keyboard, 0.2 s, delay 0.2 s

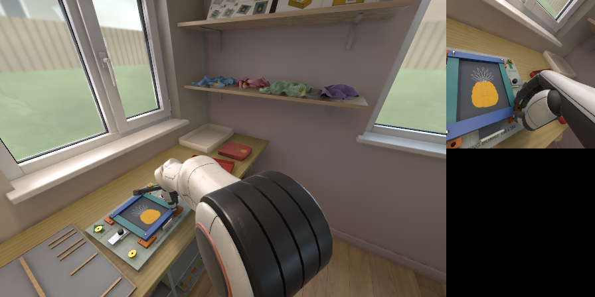R -220 587 543, 0 100 0, -31 0 95, 16, tips 20 49 176, 34 85 178, 9 86 177, -14 61 80, -31 59 72. Base. Camera 1452, 0 49 87, 100 0 0

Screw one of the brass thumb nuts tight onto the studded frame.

> e8 x15
